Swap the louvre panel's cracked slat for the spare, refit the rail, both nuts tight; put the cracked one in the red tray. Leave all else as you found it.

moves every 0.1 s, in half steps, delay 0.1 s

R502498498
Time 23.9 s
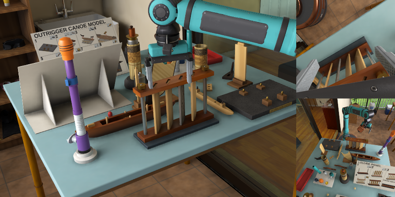C526 R505616515500600500402500483110

E509510
E532535
E560567
E583593
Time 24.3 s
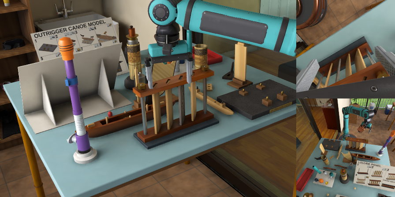C526 R505616515500600500402500483110

E589600
E576585
E548554
hold
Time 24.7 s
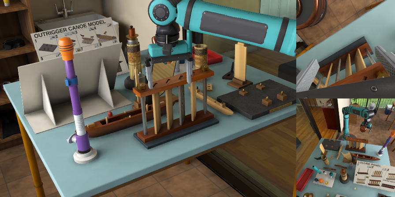C526 R505616515500600500402500483110

hold
hold
hold
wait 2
R513474496509494508500
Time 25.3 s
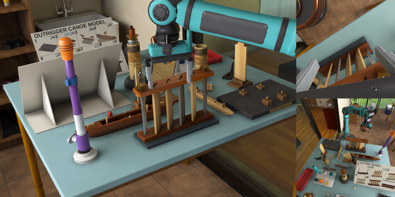C526 R505616515500600500402500483110

R523446494518490513500
R541408489532482522500
R551382488541476527500
R557366487551472528500
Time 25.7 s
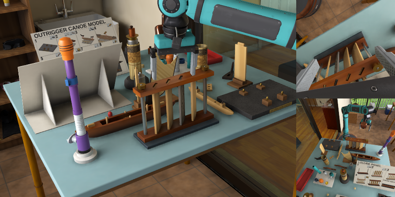C526 R509606514491599512403494475110

R560358488555472526500
R560356486558474522500
R558360489560476517500
R553378489553480513500
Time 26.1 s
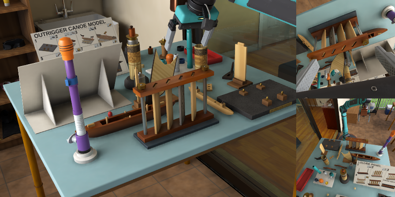C526 R520579512471586543411493455110

R543402490545486509500
R526438494529492505500
R514466496517496503500
R504486498
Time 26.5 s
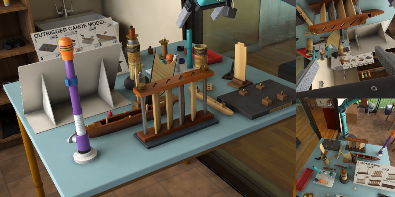C526 R526566511465574558415499448110

hold
R502496497
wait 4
R503496495
hold
hold
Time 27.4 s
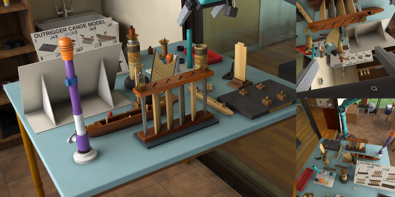C526 R526565511464573558415500448110

hold
R492512505493514503460
R477530514486534508460
R455556529473560514460
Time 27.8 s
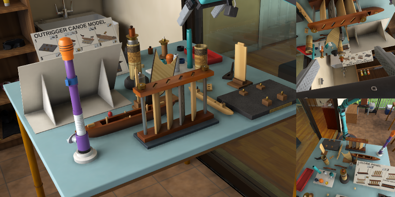C526 R526566511466574558413498451086

R437576540466582519470
R426590546460598521500
R420598548456604520500
R418600548454608520500
